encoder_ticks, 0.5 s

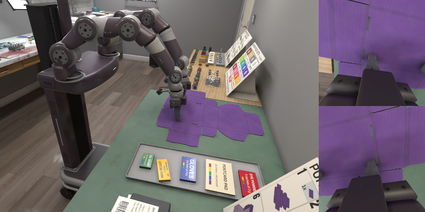R joints -14 46 29 66 -3 30 16, 559 -75 17, 16 1 -99, 0 -100 -1, 0. L joints -11 49 20 74 -3 29 14, 556 98 17, 14 0 -99, 0 -100 0, 0. Torso joints 686. Base. Camera 662 -918 574, -20 84 -51, 96 26 5
1893,2574,2376,2797,2010,2390,2235,0,1922,2610,2277,2887,2013,2372,2205,0,686,0,0,2048

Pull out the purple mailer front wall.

1874,2454,2457,2948,2019,2320,2248,0,1902,2501,2350,3037,2022,2304,2219,0,685,0,0,2048
